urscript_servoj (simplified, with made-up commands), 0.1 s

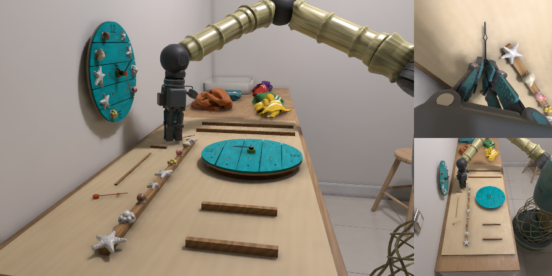R joints 124 40 44 93 -65 -65 19, 820 -287 40, 6 3 -100, -32 95 1, 11. Torso joints 473. Base. Camera 775 708 317, -6 -96 -28, -100 6 -1
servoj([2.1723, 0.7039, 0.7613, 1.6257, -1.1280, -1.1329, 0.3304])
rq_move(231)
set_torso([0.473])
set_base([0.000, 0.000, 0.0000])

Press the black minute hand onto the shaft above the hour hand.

servoj([2.2074, 0.7118, 0.7874, 1.6305, -1.1097, -1.1841, 0.2845])
rq_move(241)
set_torso([0.472])
set_base([0.000, 0.000, 0.0001])
